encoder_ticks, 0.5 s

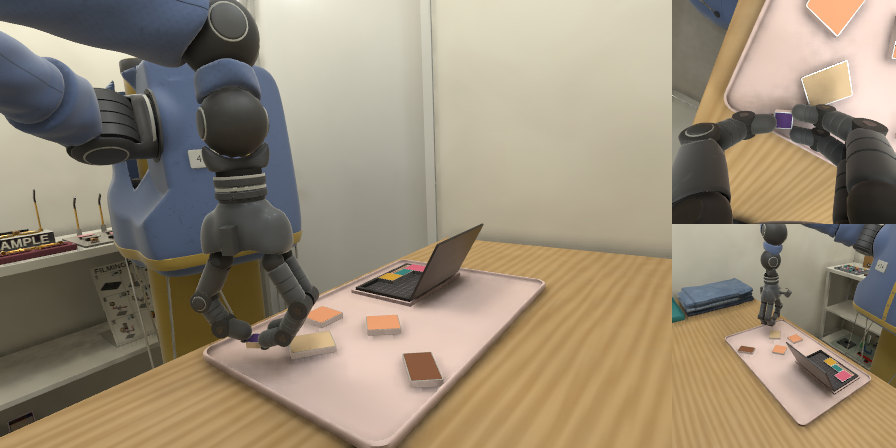R joints 114 37 -114 126 -72 10 133, 610 -156 36, -1 0 -100, 74 68 0, 16, tips 0 -20 158, 15 18 160, -15 18 160. Torso joints 539. Camera 1055 -328 260, -81 55 -18, 57 82 -7
3345,2474,749,3480,1231,2164,3566,16,0,-20,158,15,18,160,-15,18,160,539

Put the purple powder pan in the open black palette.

3349,2342,790,3475,1251,2191,3481,1,0,-15,156,15,13,158,-15,14,159,538
